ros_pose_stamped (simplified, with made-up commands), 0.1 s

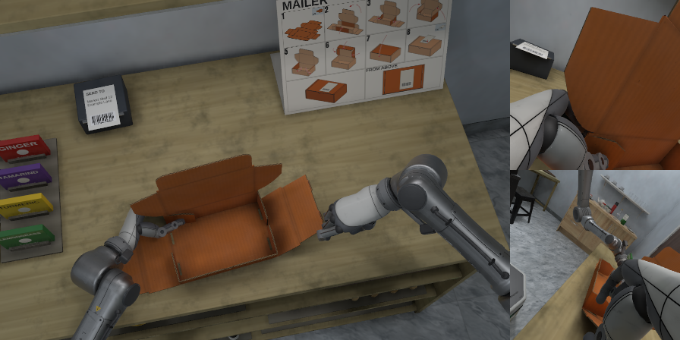R 488 -312 135, -1 19 -98, -6 98 19, 27, tips 15 21 122, 17 81 124, 6 47 80, -11 43 71. L 639 19 41, 6 -89 -46, -100 -4 -6, 2, tips 16 -34 133, 24 -52 135, 8 -51 136, -11 -51 130. Base. Camera 162 -68 1298, 40 -8 -91, -20 -98 0
right_pose: {position: {x: 0.4885, y: -0.3118, z: 0.1348}, orientation: {x: 0.028, y: -0.995, z: -0.093, w: 0.001}}
right_gripper: {position: 0.0268}
right_thumb: {thumb_x: 0.0148, thumb_y: 0.0208, thumb_z: 0.1223}
right_index: {index_x: 0.0167, index_y: 0.0808, index_z: 0.1236}
right_middle: {middle_x: 0.0063, middle_y: 0.0469, middle_z: 0.0802}
right_ring: {ring_x: -0.0107, ring_y: 0.0435, ring_z: 0.0714}
left_pose: {position: {x: 0.6388, y: 0.0189, z: 0.0414}, orientation: {x: 0.605, y: -0.603, z: 0.393, w: 0.341}}
left_gripper: {position: 0.0017}
left_thumb: {thumb_x: 0.0159, thumb_y: -0.0337, thumb_z: 0.1328}
left_index: {index_x: 0.0241, index_y: -0.0518, index_z: 0.1350}
left_middle: {middle_x: 0.0081, middle_y: -0.0513, middle_z: 0.1356}
left_ring: {ring_x: -0.0115, ring_y: -0.0511, ring_z: 0.1297}
base: {forward: 0.0000, left: 0.0000, turn_left: 0.000}

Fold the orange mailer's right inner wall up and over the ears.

right_pose: {position: {x: 0.5316, y: -0.3284, z: 0.1360}, orientation: {x: 0.023, y: -0.997, z: -0.071, w: 0.000}}
right_gripper: {position: 0.0272}
right_thumb: {thumb_x: 0.0154, thumb_y: 0.0211, thumb_z: 0.1227}
right_index: {index_x: 0.0167, index_y: 0.0809, index_z: 0.1236}
right_middle: {middle_x: 0.0063, middle_y: 0.0469, middle_z: 0.0801}
right_ring: {ring_x: -0.0105, ring_y: 0.0434, ring_z: 0.0717}
left_pose: {position: {x: 0.6382, y: 0.0174, z: 0.0324}, orientation: {x: 0.606, y: -0.605, z: 0.389, w: 0.339}}
left_gripper: {position: 0.0000}
left_thumb: {thumb_x: 0.0189, thumb_y: -0.0627, thumb_z: 0.1217}
left_index: {index_x: 0.0193, index_y: -0.0330, index_z: 0.1261}
left_middle: {middle_x: 0.0051, middle_y: -0.0406, middle_z: 0.1297}
left_ring: {ring_x: -0.0114, ring_y: -0.0509, ring_z: 0.1298}
base: {forward: -0.0001, left: 0.0000, turn_left: 0.000}
